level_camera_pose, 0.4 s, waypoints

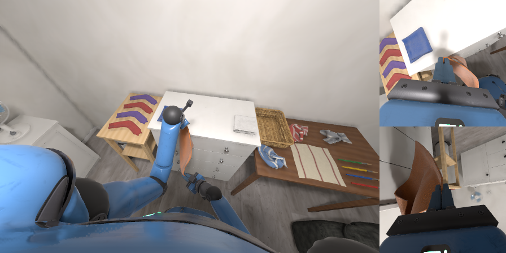R -29 783 239, -63 55 54, -62 6 -78, 7. L -39 535 463, 12 81 57, 65 38 -66, 2. Base. Head 11 52. Camera 1118, 0 78 62, 100 0 0
R493696310437555554438506422007 L490634366512581557565538434002 B500500500 E500500

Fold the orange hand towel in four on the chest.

R500684303442560555438513422000 L490634367516580557568533434000
